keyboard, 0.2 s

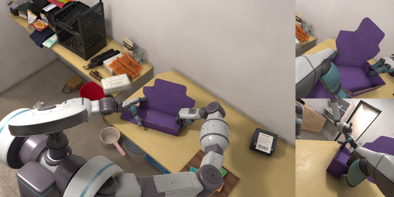R 235 1547 1085, -23 96 13, -91 -26 32, 0, tips 22 43 152, 25 69 154, 9 57 76. L 42 1541 1145, 78 51 -35, -38 -6 -92, 119, tips 22 33 140, 29 -149 140, 5 -148 142. Base. Camera 2486, 2 77 63, 100 -3 0

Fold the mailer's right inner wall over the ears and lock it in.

R> r3 L> x1
